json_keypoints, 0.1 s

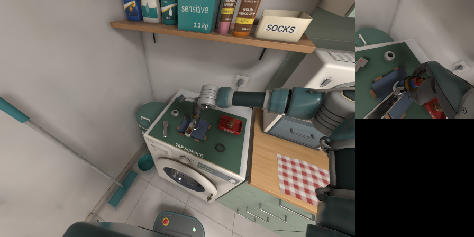R 597 5 133, -1 0 -100, 99 17 -1, 39, tips 16 22 124, 24 76 125, 6 76 125, -10 40 63, -21 39 57. Base. Head 12 48. Camera 131 13 603, 65 14 -75, 20 -98 0
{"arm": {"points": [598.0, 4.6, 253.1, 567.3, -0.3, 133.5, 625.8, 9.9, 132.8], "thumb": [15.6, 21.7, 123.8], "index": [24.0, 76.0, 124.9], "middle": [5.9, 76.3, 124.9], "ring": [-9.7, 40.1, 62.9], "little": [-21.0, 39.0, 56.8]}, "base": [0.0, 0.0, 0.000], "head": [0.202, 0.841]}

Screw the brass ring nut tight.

{"arm": {"points": [599.9, 4.5, 253.6, 577.3, 11.4, 133.9, 619.9, -2.5, 133.4], "thumb": [18.3, 56.5, 111.8], "index": [22.1, 57.1, 121.0], "middle": [6.0, 57.5, 118.9], "ring": [-9.7, 40.1, 60.7], "little": [-20.0, 39.0, 54.5]}, "base": [0.1, -0.1, 0.000]}
